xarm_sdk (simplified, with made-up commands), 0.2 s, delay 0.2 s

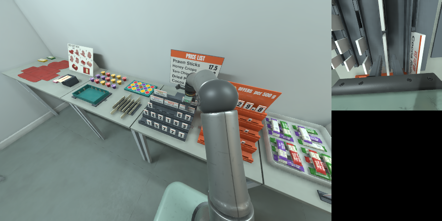R 575 277 121, 0 0 -100, 100 0 0, 22. Base. Camera 5 183 684, 62 29 -73, 42 -91 0
arm.set_servo_cartesian([574.6, 277.0, 121.0, 180.0, -0.1, 89.9])
arm.set_gripper_position(169)
base.move(0.0, 0.0, 0.0)

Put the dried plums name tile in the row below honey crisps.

arm.set_servo_cartesian([574.6, 277.0, 122.0, 180.0, -0.1, 89.9])
arm.set_gripper_position(0)
base.move(0.0, -0.1, 0.0)
